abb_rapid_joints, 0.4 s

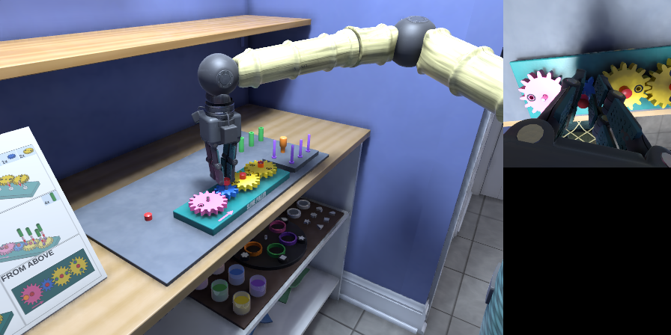R joints 104 34 77 99 101 84 -99, 760 -77 86, 0 0 -100, -31 -95 0, 16. Torso joints 562. Base. Camera 215 474 491, 57 -69 -45, -77 -64 0
MoveAbsJ [104.3,34.2,77.1,98.8,101.0,83.7,-99.3], vmax, fine, tool0;
g_MoveTo 15.9;
Set_torso [562.4];
Set_base [0.0,0.0,0.0];

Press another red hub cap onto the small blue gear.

MoveAbsJ [103.9,34.2,76.8,98.6,100.6,83.3,-99.5], vmax, fine, tool0;
g_MoveTo 0.0;
